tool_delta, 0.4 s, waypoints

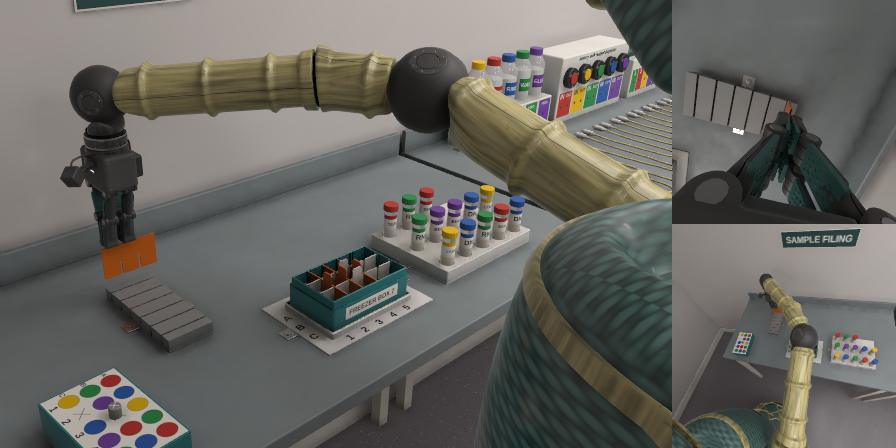R -341 542 1043, 0 100 0, -68 0 73, 1. Base. Camera 669, 1 44 90, 100 -3 0

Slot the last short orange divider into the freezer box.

R449463448500500529499 B500500500
